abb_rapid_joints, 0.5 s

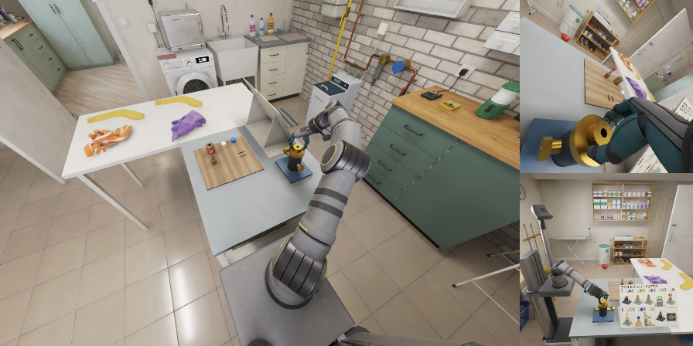R joints 60 53 27 55 16 77 -96, 483 -299 150, 0 0 -100, 65 76 0, 37, tips 13 13 104, 18 62 105, 4 63 105. Torso joints 577. Base. Head -26 50. Camera 9 124 695, 58 -28 -77, -44 -90 0
MoveAbsJ [60.2,52.7,27.0,55.5,16.2,76.8,-96.4], vmax, fine, tool0;
g_MoveTo 36.7;
Set_thumb [12.9,13.0,104.4];
Set_index [17.6,61.9,105.2];
Set_middle [3.6,62.7,104.8];
Set_torso [576.7];
Set_base [0.0,0.0,0.0];
Set_head [-26.0,50.0];

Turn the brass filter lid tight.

MoveAbsJ [53.7,27.0,14.4,94.5,24.0,29.1,-49.4], vmax, fine, tool0;
g_MoveTo 14.7;
Set_thumb [14.3,35.0,100.0];
Set_index [16.9,48.6,102.6];
Set_middle [3.6,55.8,103.1];
Set_base [0.0,-0.1,0.0];
Set_head [-25.9,50.0];
